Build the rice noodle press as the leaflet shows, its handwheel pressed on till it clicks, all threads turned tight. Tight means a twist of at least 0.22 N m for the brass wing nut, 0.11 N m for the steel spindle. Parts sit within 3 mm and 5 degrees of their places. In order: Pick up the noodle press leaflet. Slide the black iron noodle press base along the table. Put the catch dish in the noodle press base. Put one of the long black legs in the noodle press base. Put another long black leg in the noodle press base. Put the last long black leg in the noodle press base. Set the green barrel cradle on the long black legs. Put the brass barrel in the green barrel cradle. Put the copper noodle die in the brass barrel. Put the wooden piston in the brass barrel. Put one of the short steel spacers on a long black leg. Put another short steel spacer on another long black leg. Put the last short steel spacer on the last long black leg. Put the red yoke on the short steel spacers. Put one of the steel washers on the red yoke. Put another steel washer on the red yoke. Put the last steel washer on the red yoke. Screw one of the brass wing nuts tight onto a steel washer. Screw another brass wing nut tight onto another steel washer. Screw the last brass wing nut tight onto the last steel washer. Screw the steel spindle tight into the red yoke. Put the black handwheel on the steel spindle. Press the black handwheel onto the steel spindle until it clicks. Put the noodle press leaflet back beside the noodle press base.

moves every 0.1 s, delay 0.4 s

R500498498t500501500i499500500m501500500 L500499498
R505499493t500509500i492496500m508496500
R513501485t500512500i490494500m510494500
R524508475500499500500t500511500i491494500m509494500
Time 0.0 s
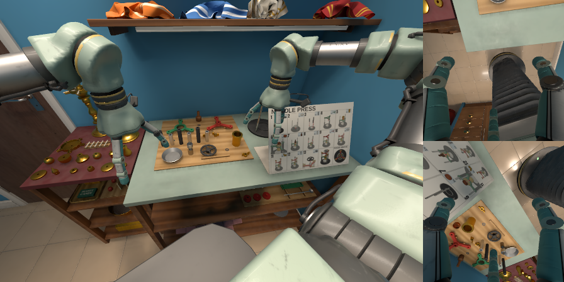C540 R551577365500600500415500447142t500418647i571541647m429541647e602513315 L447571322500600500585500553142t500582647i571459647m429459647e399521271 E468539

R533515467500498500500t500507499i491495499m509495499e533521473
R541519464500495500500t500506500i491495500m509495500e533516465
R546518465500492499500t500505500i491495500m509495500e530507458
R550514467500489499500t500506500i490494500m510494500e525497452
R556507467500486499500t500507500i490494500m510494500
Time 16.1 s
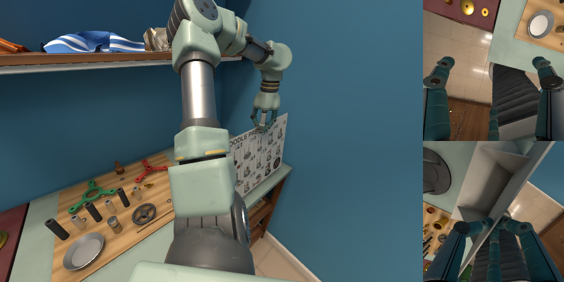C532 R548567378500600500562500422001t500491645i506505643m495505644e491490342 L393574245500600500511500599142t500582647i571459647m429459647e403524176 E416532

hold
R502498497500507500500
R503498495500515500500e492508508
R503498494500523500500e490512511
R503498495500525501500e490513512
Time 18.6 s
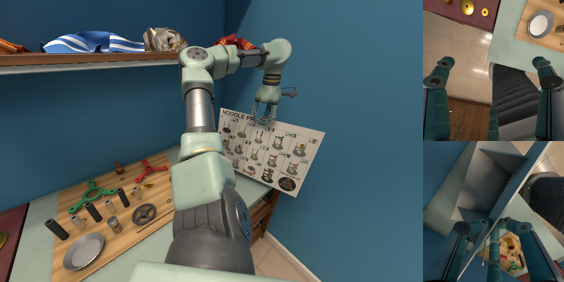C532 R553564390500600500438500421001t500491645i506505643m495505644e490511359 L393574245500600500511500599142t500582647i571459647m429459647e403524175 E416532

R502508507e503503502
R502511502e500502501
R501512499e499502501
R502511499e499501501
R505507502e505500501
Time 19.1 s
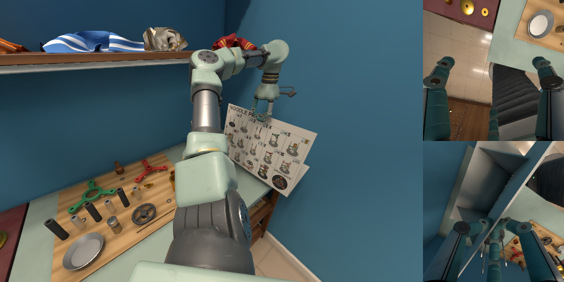C532 R554565398500600500422500437001t500491645i506505643m495505644e496513361 L393574245500600500511500599142t500582647i571459647m429459647e403524175 E416532

R509503505e512499501
R513502509e519499500
R517502511500500500500t500508496i493494495m507494495e525499499
R520504514t500503499i497498499m503498499e530500499
R522505515t500499500i501500500m499500500e536498496
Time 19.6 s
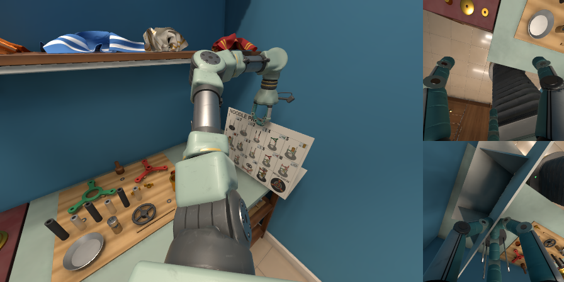C532 R555570399500600500422500437001t500491645i506505643m495505644e497514361 L393574245500600500511500599142t500582647i571459647m429459647e403524175 E416532

R522506516t500498500i502501500m498501500e540497494
R522507516t500497500i503502500m497502500e543499493
R522508516t500496500i503502500m496502500e544505494
R522509516t500489500i509504502m491505502e545511495
R522510516t500489500m490504502e545518496
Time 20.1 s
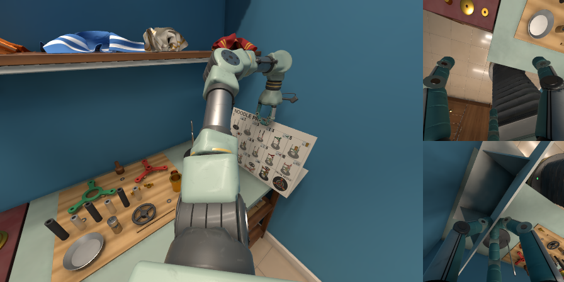C532 R562572405500600499422499437003t500489646i507506644m494506644e508513360 L393574245500600500511500599142t500582647i571459647m429459647e403524175 E416532

R520510515t500490500i507503502m492503502e543523497
R517509511i504502501m495501501e535524498
R512507508i503501501e525522500
R507503504t500501499e514515501
R503500501t500502499e506508501
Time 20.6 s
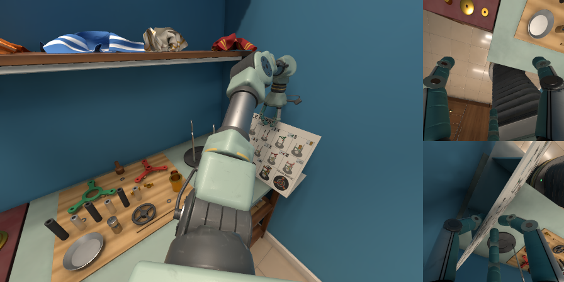C532 R571576412500600499422499437025t500476647i516510645m484510646e527515357 L393574245500600500511500599142t500582647i571459647m429459647e403524176 E416532

Rt500503499
Rt500503500
Rt500504500
hold
R501499498t500503500
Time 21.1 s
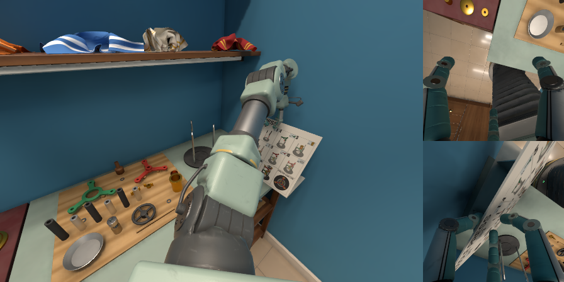C532 R575579416500600500422500437032t500473646i519511647m481511646e537522356 L393574245500600500511500599142t500582647i571459647m429459647e403524175 E416532

Rt500503500
R500492498
R500480498
R499470497t500493500i507504500m493504500
R497465495t500492500e508499495
R493471491500501500500t500492500e500483491
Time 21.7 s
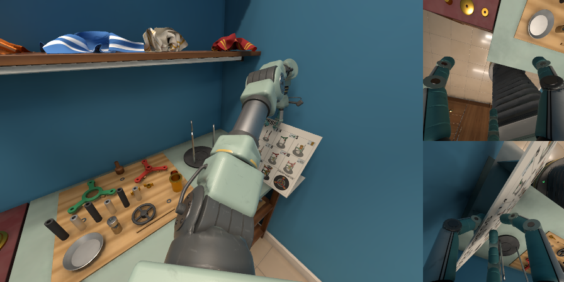C532 R575579416500600500422500437029t500477647i519511647m481511646e537522356 L393574245500600500511500599142t500582647i571459647m429459647e403524175 E416532

R486481488500502500500t500497500e490465486
R480491485500503500500t500499500
R470499485500506500500t500501500
R455508487500512500500
R441518490500518500500e446466495
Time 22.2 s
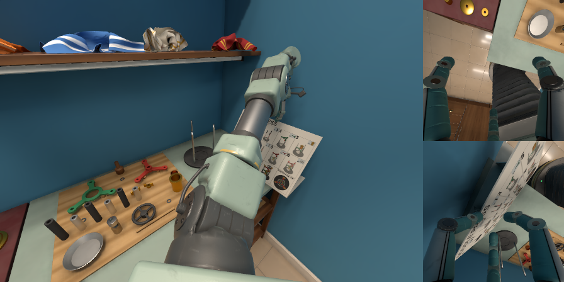C532 R574568414500600500422500438044t500469647i526515647m475515646e539520355 L393574245500600500511500599142t500582647i571459647m429459647e403524175 E416532

R432529494500522500500e438477501
R430537497500523501500e438489507
R431542500500523501500e442500510
R433544502500522501500
R436544503500519501500
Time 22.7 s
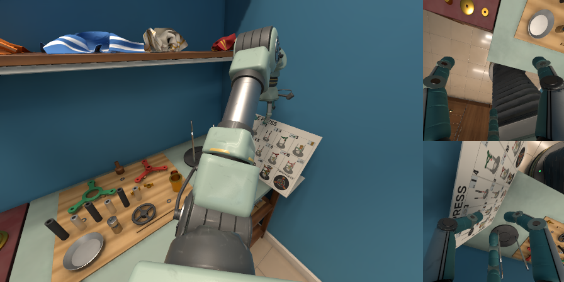C532 R556570410501600500413500450044t500470647i526515647m474515646e526502349 L393574245500600500511500599142t500582647i571459647m429459647e403524176 E416532

R441541503500515501500
R449536502500509501500
R458530502
R469522501501502500500
R479514501
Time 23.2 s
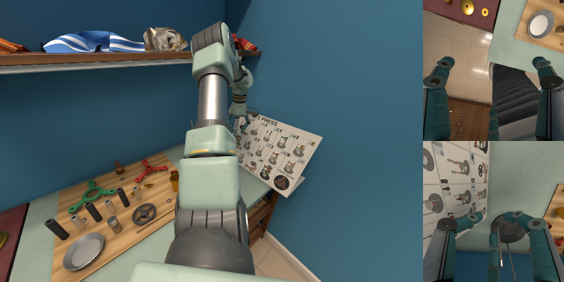C532 R530587411501600500403500477044t500470647i526515647m474515646e501500352 L393574245500600500511500599142t500582647i571459647m429459647e403524176 E416532

R490506500
hold
hold
hold
R501497499 L501497499
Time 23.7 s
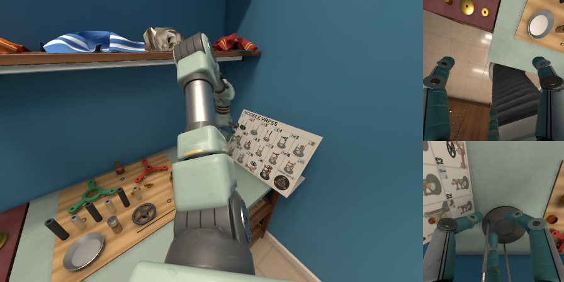C532 R512600412501600500401501486044t500470647i526515647m474515646e490505355 L393574245500600500511500599142t500582647i571459647m429459647e404524175 E416532

R501493499e499498502 L501494499e500495502
R501489499e499493502 L501489499e500491502
R501487499e499491502 L501488498e500490502
Re499495502
hold
hold
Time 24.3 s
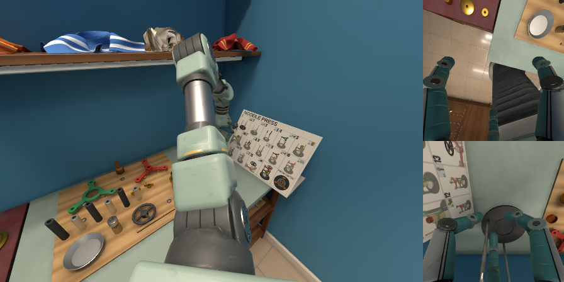C532 R512600412500600500401500486044t500470647i526515647m474515646e490506355 L393574245500600500511500599142t500582647i571459647m429459647e404524176 E416532

hold
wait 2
B502502500
B509510500
B520522499
R498497496500500500500 B530534499
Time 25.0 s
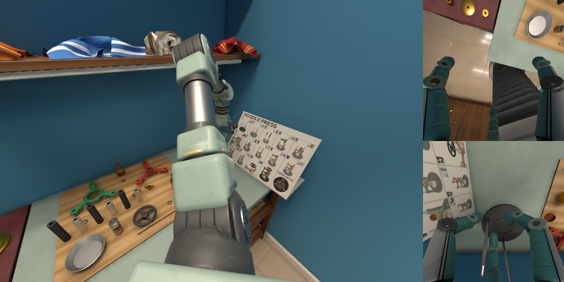C532 R512600412500600500401500486044t500470647i526515647m474515646e490505355 L393574245500600500511500599142t500582647i571459647m429459647e404524175 E416532

B535540499
B535540500
B529533500
B518520500
hold
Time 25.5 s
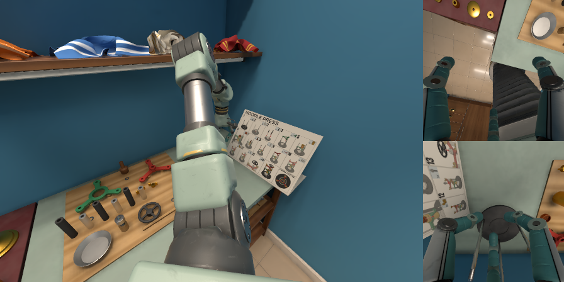C533 R510601411500600499401500486044t500470647i526515647m474515646e485504350 L392573244499600499511501599142t500582647i571459647m429459647e399524171 E416532

hold
R505503504 L506497505
hold
hold
hold
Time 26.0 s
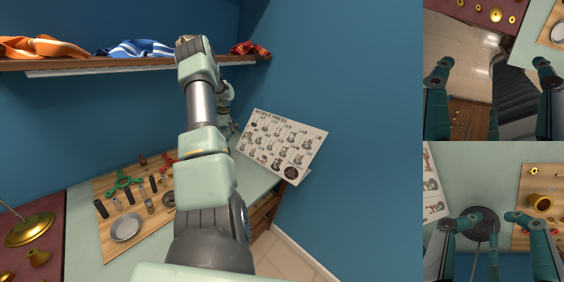C532 R513599413501600501401501486044t500470647i526515647m474515646e493506358 L395574246501600500511500599142t500582647i571459647m429459647e406524178 E416532

hold
hold
hold
hold
hold
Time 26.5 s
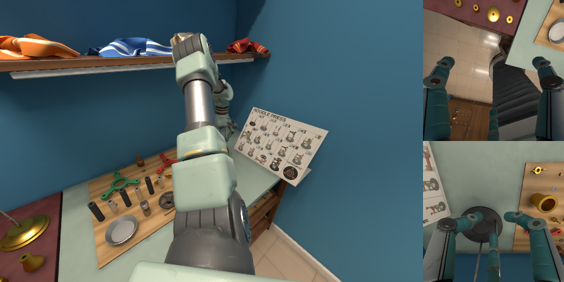C532 R511600412500600500401500486044t500470647i526515647m474515646e490505355 L393574244500600500511500599142t500582647i571459647m429459647e404524175 E416532

hold
R490490497 L500499498
R480484497
R465479498
R457482499
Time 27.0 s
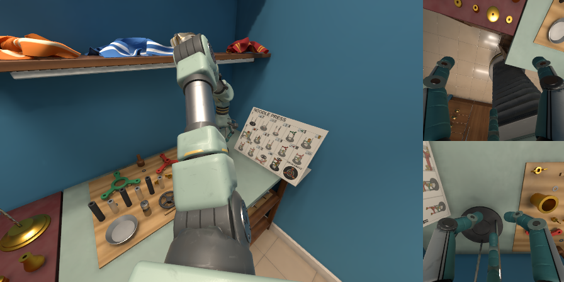C532 R512600412500600500401500486044t500470647i526515647m474515646e489505355 L393574245500600500511500599142t500582647i571459647m429459647e403524175 E416532

R455492500
R460506501 L501499498
R471522501
R480532501
R490533500
